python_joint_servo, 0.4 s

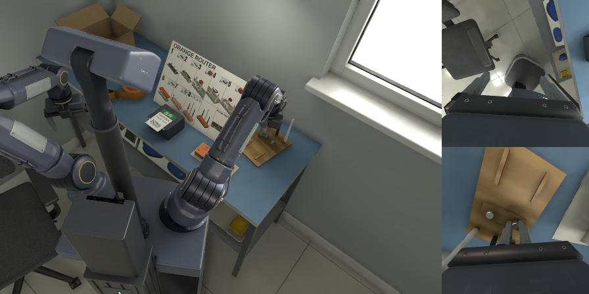R joints 13 45 -18 78 -7 50 -8, 515 -423 40, 0 0 -100, 24 97 0, 13. L joints -8 -11 -14 125 -25 66 29, 280 299 213, 0 0 -100, 41 -91 0, 110. Torso joints 486. Base. Camera -443 -239 1119, 62 0 -79, 11 -99 8
right.servo_j([0.230, 0.780, -0.321, 1.363, -0.117, 0.876, -0.136])
right.gripper.move(0.013)
left.servo_j([-0.139, -0.197, -0.237, 2.190, -0.437, 1.145, 0.506])
left.gripper.move(0.110)
torso.move(0.486)
base.move(0.000, 0.000, 0.000)

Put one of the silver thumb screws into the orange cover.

right.servo_j([0.209, 0.721, -0.317, 1.378, -0.136, 0.923, -0.167])
right.gripper.move(0.000)
